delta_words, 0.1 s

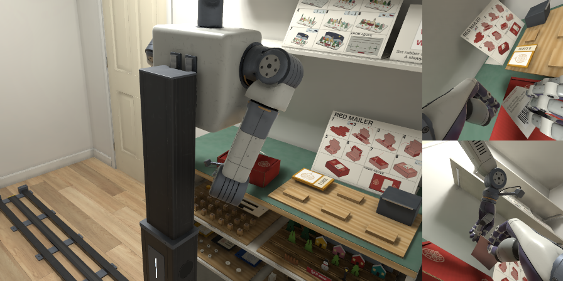R 186 585 1287, 54 34 77, 20 -94 28, 0, tips 15 46 123, 21 58 123, 3 54 121, -13 73 122, -28 75 109. L 219 578 1370, 0 100 0, -97 0 -26, 0, tips 12 -42 122, 22 -47 125, 3 -51 126, -13 -51 121, -28 -53 109. Base. Camera 1590, 1 40 92, 100 -4 0

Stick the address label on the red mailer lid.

R right 1 tipaway 0t503515494i500495499m501495497r500501500l500500500 L right 0 tipaway 0t501500500i500498501m500501499r500500500l500500500
